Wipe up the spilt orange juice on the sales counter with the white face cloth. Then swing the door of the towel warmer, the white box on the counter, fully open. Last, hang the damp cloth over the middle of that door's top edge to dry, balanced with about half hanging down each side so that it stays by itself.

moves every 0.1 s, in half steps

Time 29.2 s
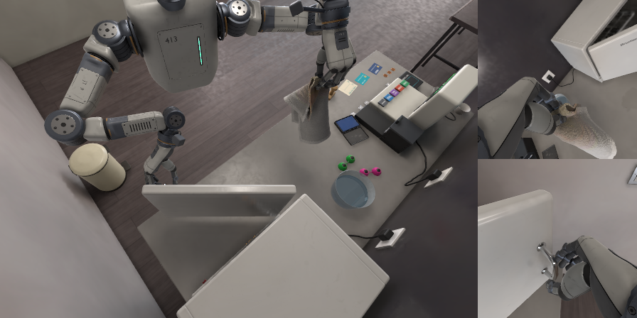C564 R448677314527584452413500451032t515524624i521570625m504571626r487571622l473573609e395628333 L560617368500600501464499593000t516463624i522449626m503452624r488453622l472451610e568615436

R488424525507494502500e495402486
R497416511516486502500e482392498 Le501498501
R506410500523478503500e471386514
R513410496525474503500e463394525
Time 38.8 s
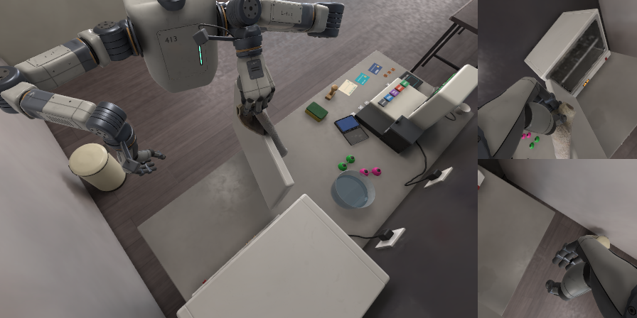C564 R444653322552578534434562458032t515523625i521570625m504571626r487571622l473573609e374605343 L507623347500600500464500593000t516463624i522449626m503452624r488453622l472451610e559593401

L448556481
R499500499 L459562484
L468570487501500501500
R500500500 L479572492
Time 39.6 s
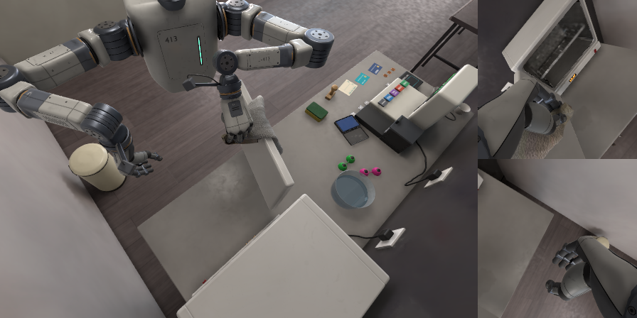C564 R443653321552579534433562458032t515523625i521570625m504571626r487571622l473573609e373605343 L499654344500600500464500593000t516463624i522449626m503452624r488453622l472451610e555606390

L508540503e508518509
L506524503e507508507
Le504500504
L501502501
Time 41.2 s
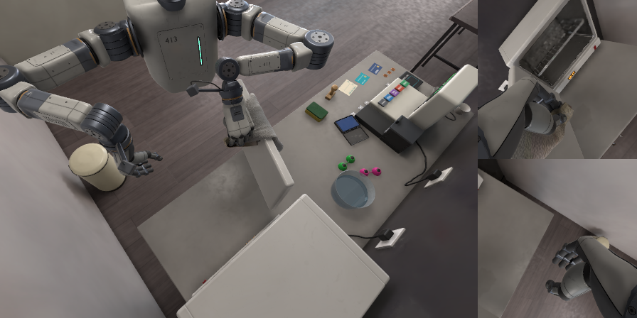C564 R443653321552579534433562458032t515523625i521570625m504571626r487571622l473573609e373605343 L500658344500600500464500593000t516463624i522449626m503452624r488453622l473451610e556608391

hold
hold
hold
hold
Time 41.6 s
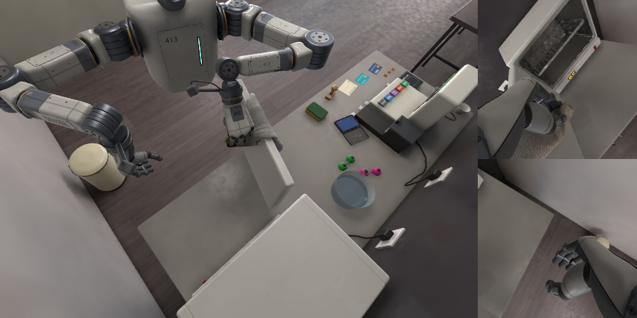C564 R443653321552579534433562458032t515523625i521570625m504571626r487571622l473573609e373605343 L500658344500600500464500593000t516463624i522449626m503452624r488453622l473451610e556608391

hold
hold
hold
hold
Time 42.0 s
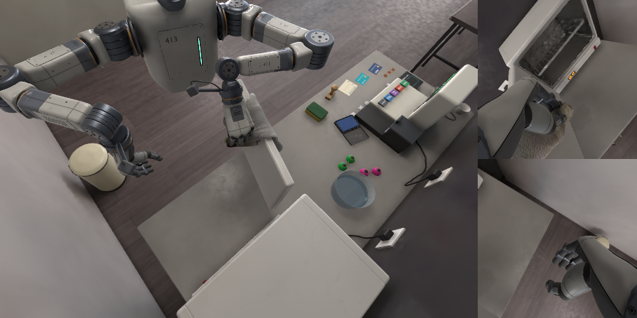C564 R443653321552579534433562458032t515523625i521570625m504571626r487571622l473573609e373605343 L500658344500600500464500593000t516463624i522449626m503452624r488453622l473451610e556608391

Lt505459477i496527486m502510494r500499500l500499500
L499500499t502475489i498511495m501499499r499491501l498492501
Lt500505499i499488500m500483501r499479502l497480502
Lt499522501i499475500m500473501r499473500l499474500
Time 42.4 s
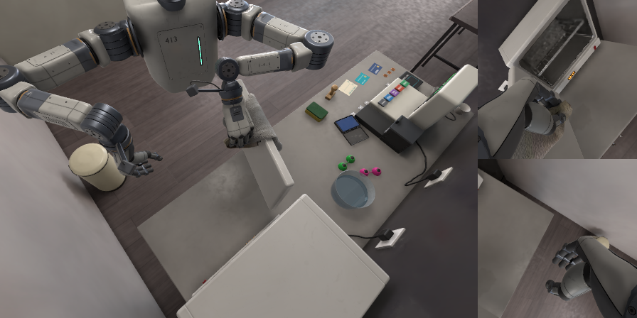C564 R443653321552579534433562458032t515523625i521570625m504571626r487571622l473573609e373605343 L500658344500600500464500593005t515463623i521443626m504442625r487439623l470438611e556608391

Lt499525501i499474499m500476500r501481499
Lm501484500r501491498
Lt500507500i500494499m500495500r501494499l502493499
Lt500501500
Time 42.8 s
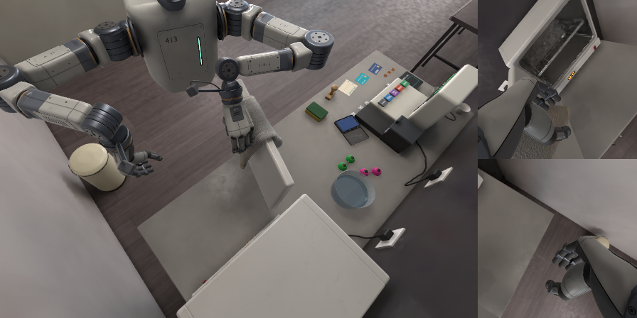C564 R443653321552579534433562458032t515523625i521570625m504571626r487571622l473573609e373605343 L500658344500600500464500593049t515486625i521421625m504422625r488424622l472422610e556608391

Lt500499500i500501500
hold
hold
hold
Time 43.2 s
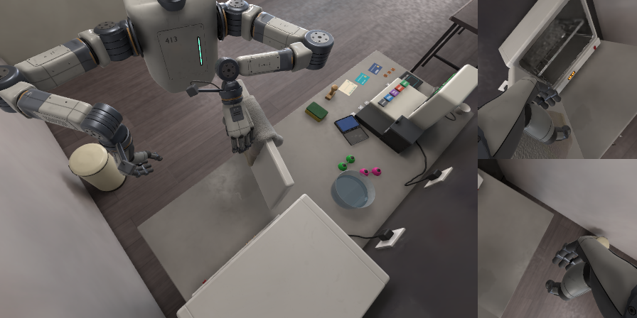C564 R443653321552579534433562458032t515523625i521570625m504571626r487571622l473573609e373605343 L500658344500600500464500593047t515485625i521422625m504422625r488422622l473420609e556608391

L499500499
hold
L497500500
hold
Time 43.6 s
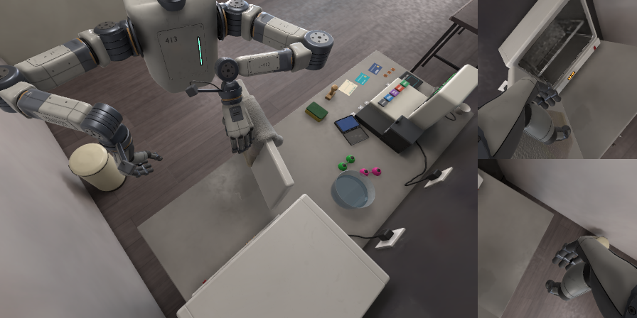C564 R443653321552579534433562458032t515523625i521570625m504571626r487571622l473573609e373605343 L500658344500600500464500593047t515485625i521422625m504422625r488422622l473420609e556608391

L496496498499500501500
L487484495498500504500
L480470491497500506500
L480458491497500508500
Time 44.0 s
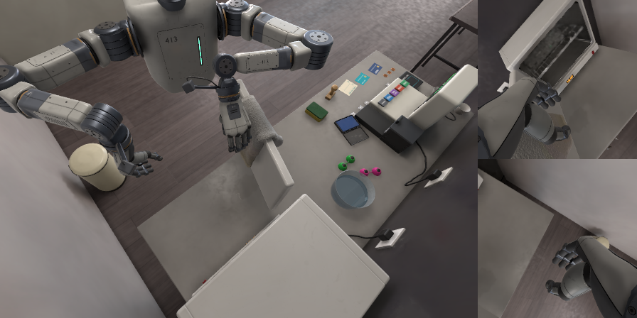C564 R443653321552579534433562458032t515523625i521570625m504571626r487571622l473573609e373605343 L497653343497600499464500593047t515485625i521422625m504422625r488422622l473420609e555607389

L485448495496500510500
L494430497495500513500
L506414500494500514500
L514404506494500517500
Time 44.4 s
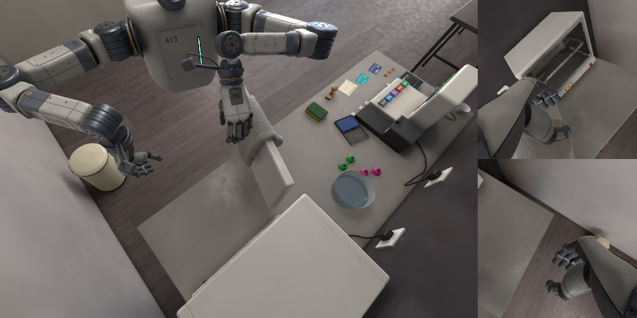C564 R443653321552579534433562458032t515523625i521570625m504571626r487571622l473573609e373605343 L496637342487599495464500593047t515485625i521422625m504422625r488422622l473420609e556602392

L525402509494500517500
L545410515494500517500
L566426520495500513500e537494579
L584448524497500506500e535504586
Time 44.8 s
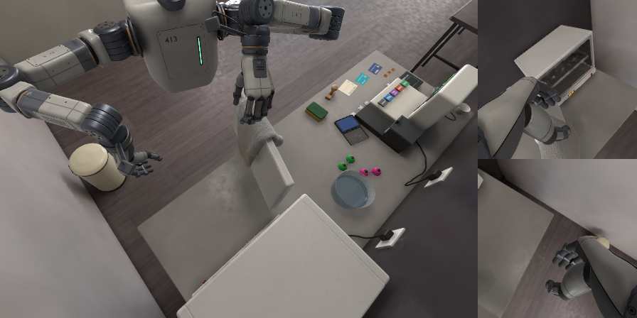C564 R443653321552579534433562458032t515523625i521570625m504571626r487571622l473573609e373605343 L507618346476597491464500593047t515485625i521422625m504422625r488422622l473420609e562598405

L593468527499500501500e529516585
L597484529e524524588
L601494530
L601496530
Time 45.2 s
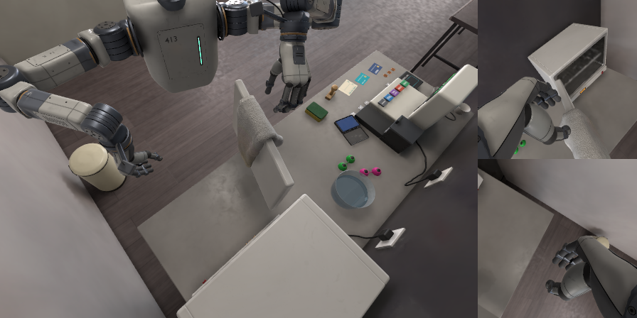C564 R443653321552579534433562458032t515523625i521570625m504571626r487571622l473573609e373605343 L528615352475596491464500593047t515485625i521422625m504422626r488422622l473420609e568603425

L601496530
L601496530
L598496530
L597496529
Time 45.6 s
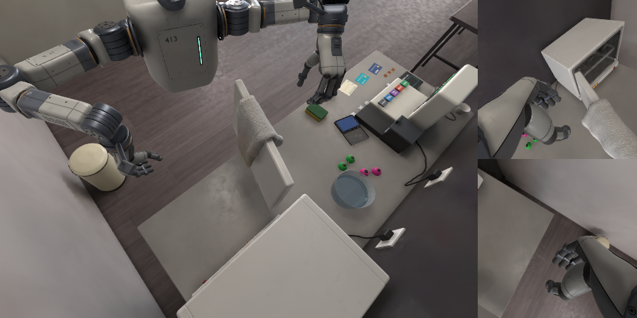C564 R443653321552579534433562458032t515523625i521570625m504571626r487571622l473573609e373605343 L551614359475596491464500593047t515485625i521422625m504422625r488422622l473420609e568607439

L584498524
L565498518
L539498512
L517500506
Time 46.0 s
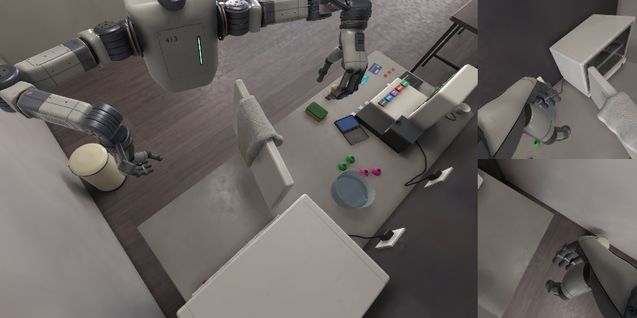C564 R443653321552579534433562458032t515523625i521570625m504571626r487571622l473573609e373605343 L563614363475596491464500593047t515485625i521422625m504422625r488422622l473420609e567608444

hold
hold
hold
hold
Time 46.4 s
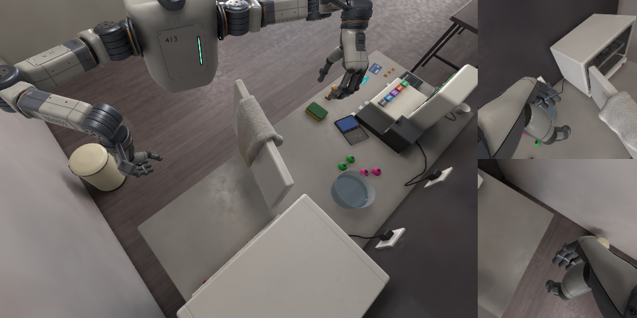C564 R443653321552579534433562458032t515523625i521570625m504571626r487571622l473573609e373605343 L563614363476597491464500593047t515485625i521422625m504422626r488422622l473420609e567608444

hold
hold
hold
hold
